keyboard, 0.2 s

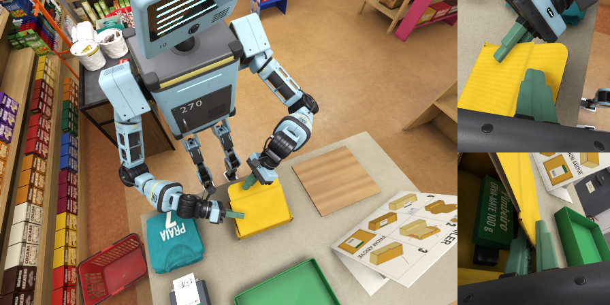R -18 832 209, 95 31 -9, 20 -80 -57, 7. L 7 740 289, -57 73 -38, -44 12 89, 0. Base. Camera 951, -7 86 51, 100 8 0

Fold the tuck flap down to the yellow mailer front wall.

R> x7 L> a6 f15 w11 k2 l1
